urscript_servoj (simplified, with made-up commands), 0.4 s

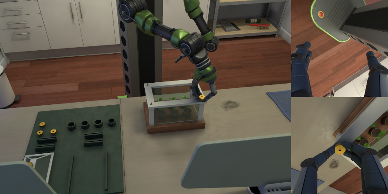R joints -12 8 80 8 -48 167, 570 -108 926, 0 0 -100, -93 -37 0, 15, tips 0 -17 145, 12 15 146, -12 15 146. L joints 34 -10 45 0 -95 0, 78 218 704, -28 -20 -94, -77 -53 34, 126, tips 0 75 145, 12 -74 147, -12 -74 147. Torso joints 825. Base. Camera 1199 -756 1640, -67 39 -63, 52 85 -3
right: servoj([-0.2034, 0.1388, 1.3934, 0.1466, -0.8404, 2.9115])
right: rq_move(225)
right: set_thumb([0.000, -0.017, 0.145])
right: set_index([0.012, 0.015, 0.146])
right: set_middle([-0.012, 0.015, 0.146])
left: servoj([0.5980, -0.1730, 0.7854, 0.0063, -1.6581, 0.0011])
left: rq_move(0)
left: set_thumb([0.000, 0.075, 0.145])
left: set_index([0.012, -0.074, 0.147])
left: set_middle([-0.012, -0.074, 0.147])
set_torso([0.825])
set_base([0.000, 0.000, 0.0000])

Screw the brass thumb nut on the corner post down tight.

right: servoj([-0.1479, 0.1660, 1.3655, 0.4499, -0.9694, 2.3996])
right: rq_move(214)
right: set_thumb([0.000, -0.021, 0.145])
right: set_index([0.012, 0.018, 0.146])
right: set_middle([-0.012, 0.018, 0.146])
left: servoj([0.5974, -0.1725, 0.7843, 0.0068, -1.6576, 0.0016])
set_base([0.000, 0.000, 0.0001])
